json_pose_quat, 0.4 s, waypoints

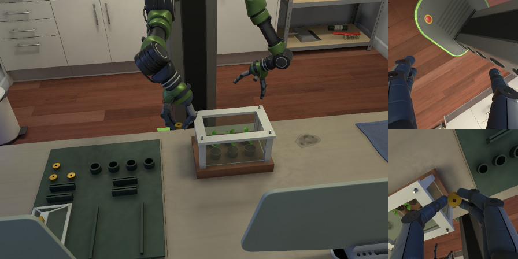R 411 -350 946, 0 -1 -100, -73 -68 1, 15, tips 0 -17 145, 12 16 146, -12 16 146. L 78 217 704, -28 -19 -94, -77 -53 34, 126, tips 0 75 145, 12 -74 147, -12 -74 147. Base. Camera 1199 -756 1640, -67 39 -63, 52 85 -3
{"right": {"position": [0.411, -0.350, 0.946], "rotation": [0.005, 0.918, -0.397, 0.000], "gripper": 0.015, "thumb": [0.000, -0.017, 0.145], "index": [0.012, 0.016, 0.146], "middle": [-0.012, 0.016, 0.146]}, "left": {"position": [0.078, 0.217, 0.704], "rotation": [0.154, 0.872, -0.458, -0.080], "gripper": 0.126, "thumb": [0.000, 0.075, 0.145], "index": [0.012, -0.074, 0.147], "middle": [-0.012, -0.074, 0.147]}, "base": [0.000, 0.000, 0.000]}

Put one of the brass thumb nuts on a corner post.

{"right": {"position": [0.469, -0.261, 0.968], "rotation": [0.002, 0.986, -0.169, -0.001], "gripper": 0.001, "thumb": [0.000, -0.011, 0.143], "index": [0.012, 0.010, 0.144], "middle": [-0.012, 0.009, 0.144]}, "left": {"rotation": [0.153, 0.872, -0.458, -0.080]}}
